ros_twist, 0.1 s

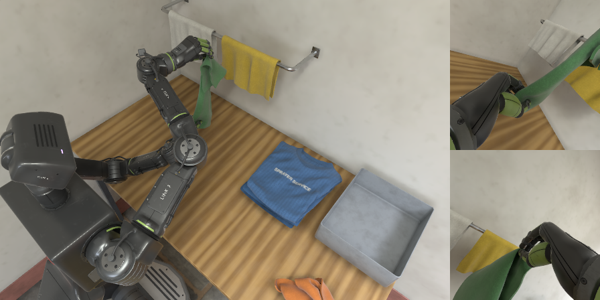R 649 85 1337, 78 -14 -61, 60 -12 79, 0, tips 16 41 123, 21 57 125, 4 55 124, -12 52 121, -28 54 109. L 597 88 1052, 94 -12 -31, -14 -99 -4, 1, tips 17 -42 122, 21 -59 125, 4 -58 124, -12 -55 122, -27 -57 109. Base. Camera 4 -580 1924, 48 43 -76, 66 -75 0

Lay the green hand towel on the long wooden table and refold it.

right_twist: {linear: {x: -0.023, y: -0.036, z: -0.024}, angular: {x: -0.02, y: 0.04, z: 0.02}}
right_gripper: {position: 0.000}
right_thumb: {thumb_x: 0.000, thumb_y: 0.000, thumb_z: 0.000}
right_index: {index_x: 0.000, index_y: 0.000, index_z: 0.000}
right_middle: {middle_x: 0.000, middle_y: 0.000, middle_z: 0.000}
right_ring: {ring_x: 0.000, ring_y: 0.000, ring_z: 0.000}
right_little: {little_x: 0.000, little_y: 0.000, little_z: 0.000}
left_twist: {linear: {x: -0.009, y: 0.059, z: -0.002}, angular: {x: 0.30, y: 0.06, z: -0.16}}
left_gripper: {position: 0.000}
left_thumb: {thumb_x: 0.000, thumb_y: 0.000, thumb_z: 0.000}
left_index: {index_x: 0.000, index_y: 0.000, index_z: 0.000}
left_middle: {middle_x: 0.000, middle_y: 0.000, middle_z: 0.000}
left_ring: {ring_x: 0.000, ring_y: 0.000, ring_z: 0.000}
left_little: {little_x: 0.000, little_y: 0.000, little_z: 0.000}
cmd_vel: {linear: {x: 0.000, y: 0.000}, angular: {z: 0.00}}
